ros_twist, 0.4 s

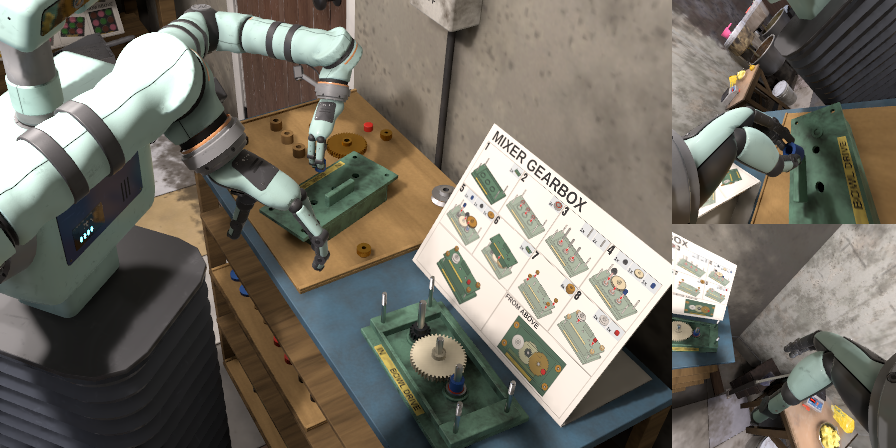R 432 -135 1312, 0 0 -100, 100 0 0, 81, tips 13 -10 103, 18 89 104, 3 90 105. L 237 429 986, -1 1 -100, -17 99 1, 15, tips 13 -26 104, 20 -53 105, 5 -53 105. Base. Camera 711 -659 1848, -28 70 -65, 93 37 0

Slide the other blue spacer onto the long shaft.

right_twist: {linear: {x: 0.001, y: 0.000, z: 0.000}, angular: {x: 0.00, y: 0.00, z: 0.00}}
right_gripper: {position: 0.081}
right_thumb: {thumb_x: 0.000, thumb_y: 0.000, thumb_z: 0.000}
right_index: {index_x: 0.000, index_y: 0.000, index_z: 0.000}
right_middle: {middle_x: 0.000, middle_y: 0.000, middle_z: 0.000}
left_twist: {linear: {x: 0.179, y: -0.157, z: 0.025}, angular: {x: 0.00, y: 0.00, z: 0.00}}
left_gripper: {position: 0.000}
left_thumb: {thumb_x: 0.000, thumb_y: 0.000, thumb_z: 0.000}
left_index: {index_x: 0.000, index_y: 0.000, index_z: 0.000}
left_middle: {middle_x: 0.000, middle_y: 0.000, middle_z: 0.000}
cmd_vel: {linear: {x: 0.000, y: 0.000}, angular: {z: 0.000}}
